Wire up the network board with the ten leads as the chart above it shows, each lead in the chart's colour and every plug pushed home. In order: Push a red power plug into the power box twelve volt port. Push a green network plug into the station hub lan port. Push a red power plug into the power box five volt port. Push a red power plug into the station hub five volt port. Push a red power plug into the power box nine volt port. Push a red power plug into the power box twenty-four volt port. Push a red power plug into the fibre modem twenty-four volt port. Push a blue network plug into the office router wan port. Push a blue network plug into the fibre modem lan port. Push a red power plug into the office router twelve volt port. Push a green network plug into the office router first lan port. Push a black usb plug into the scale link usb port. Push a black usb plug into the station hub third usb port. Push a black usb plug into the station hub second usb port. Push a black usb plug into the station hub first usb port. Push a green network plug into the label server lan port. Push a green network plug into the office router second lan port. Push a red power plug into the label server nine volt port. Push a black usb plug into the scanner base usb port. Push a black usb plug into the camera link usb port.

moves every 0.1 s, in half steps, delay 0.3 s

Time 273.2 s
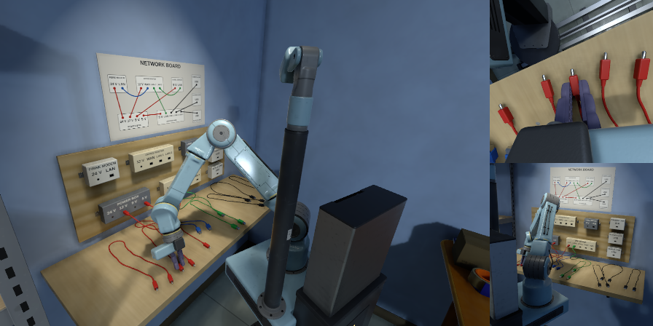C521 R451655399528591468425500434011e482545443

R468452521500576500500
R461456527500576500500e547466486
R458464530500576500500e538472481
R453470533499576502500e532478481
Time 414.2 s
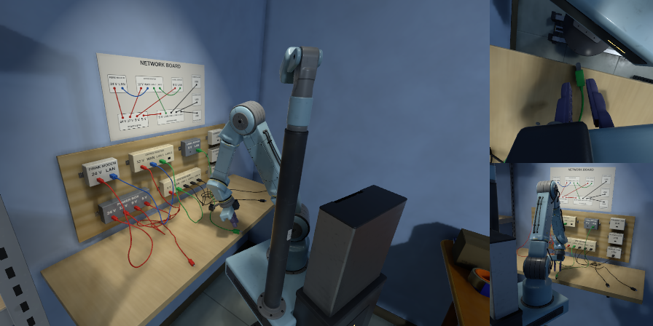C521 R497651456544590493484500401020e499532437

R500522500
R500510500500500500480
hold
R500502500
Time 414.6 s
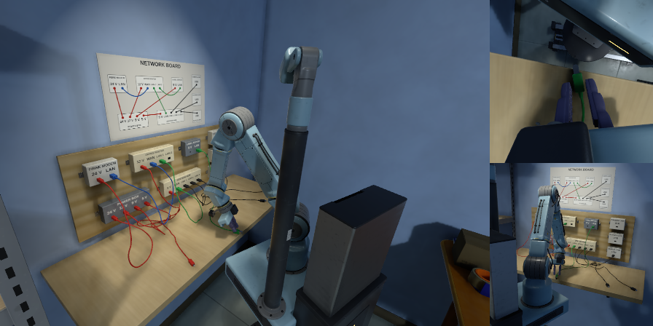C521 R497658455549587490480500402020e492537439

hold
hold
hold
hold
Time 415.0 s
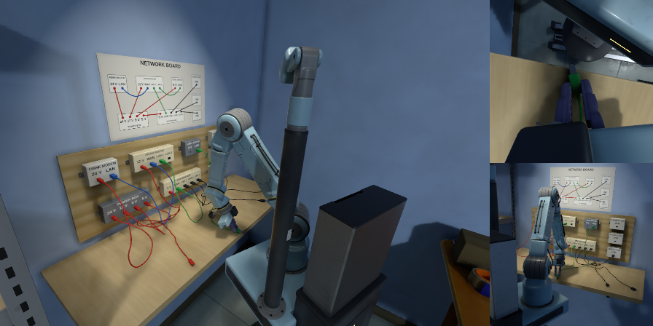C521 R497659455549587490480500402013e491537439

hold
R500490500
R502472501
R503436499
R501404496
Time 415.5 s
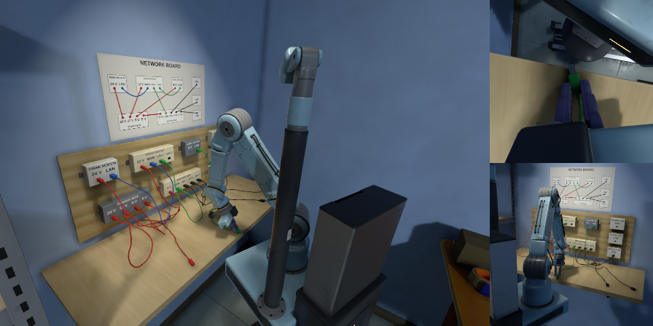C521 R497658455549587490480500402013e492537439

R501384498500496500500
R496376501501488498500
R492388504501464498500
R487408508501440498500
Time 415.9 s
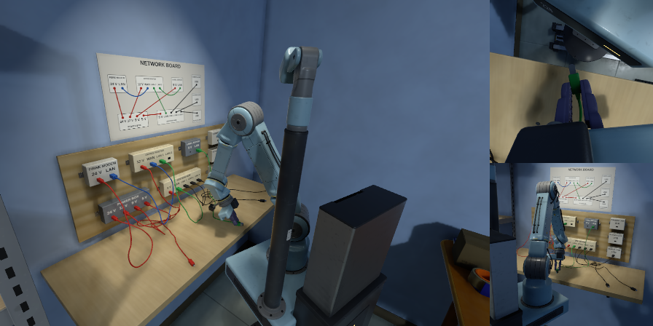C521 R497642455549587490481500402013e509526433

R484426511501426498500
R479436512501418498500
R473442512501416498500
R468446515501418498500
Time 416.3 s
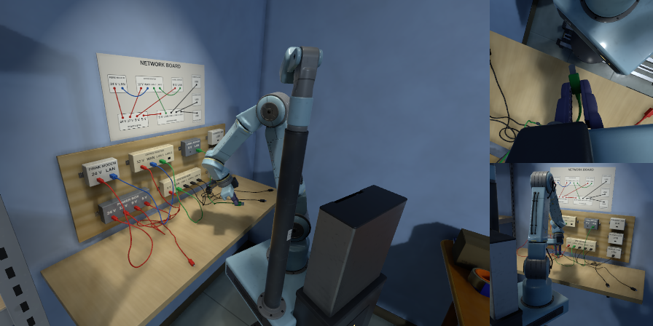C521 R495619456549587507513500401013e528520427

R461448516500416500500
R456452517500418500500
R450456517502416501500
R446462516501418503500
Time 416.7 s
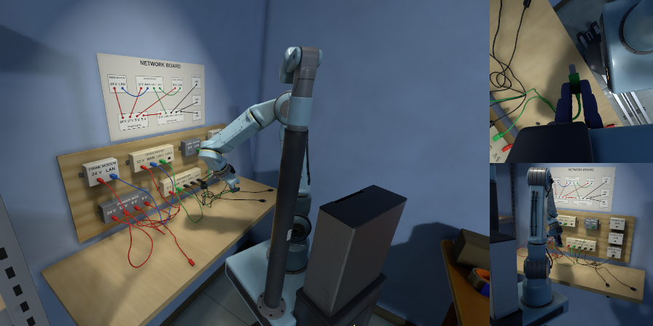C521 R489606459536587534569500428013e539518424

R442468516499418502500
R441472518499418502500
R437476519499418508500
R437480517497422514500
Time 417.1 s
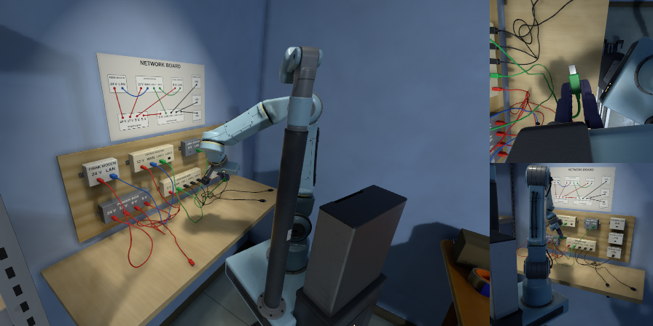C521 R478597463508587549599500483013e547517423

R449488513492438518500
R461492508487456521500
R466494506484464522500
R469494504484468522500e506500519
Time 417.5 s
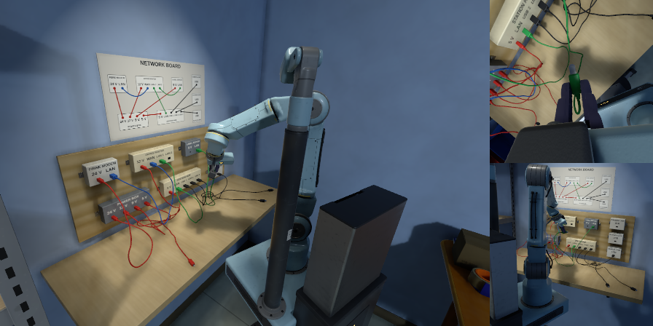C521 R464592466474587543591506542013e551517424

R475496504482476522500
R480496504481484519500
R480498504482486517500
R480498504482484517500
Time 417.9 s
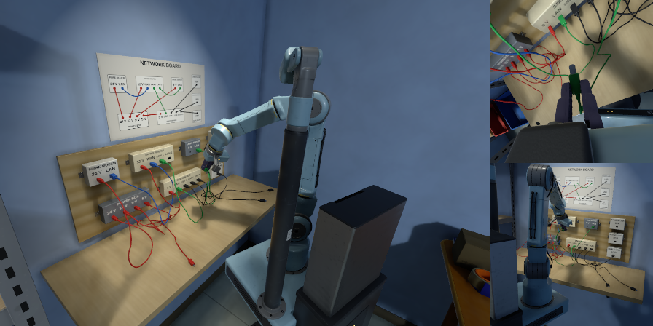C521 R457591468452584523574525563013e552517427

R478496503481486519500
R475494504478488520500
R475494504477490520500
R477492505476492522500
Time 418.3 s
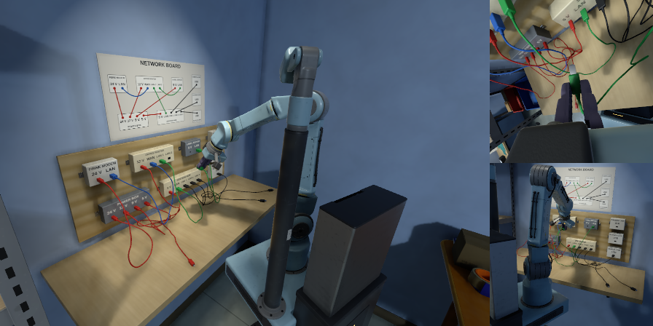C521 R453590468439579505562543566013e549517429

R475492506473492525500
R467492510465494528500
R458490513460494533500
R457488515456496536500
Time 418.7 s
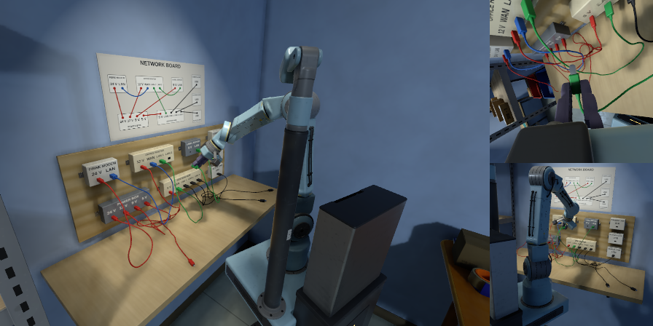C521 R447589469428568487549563560013e537518427

R456490519454496537500
R455490521454496537500
R454492525454498535500
R454494525461498529500
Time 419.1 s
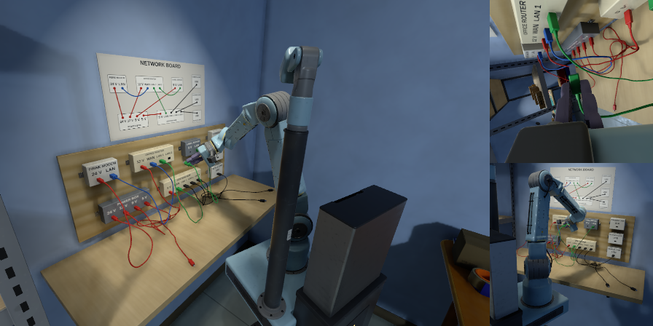C521 R438587472415542467529588537013e515523431

R454498525470498521500
R461502523480498515500
R470502520489498509500
R481500513
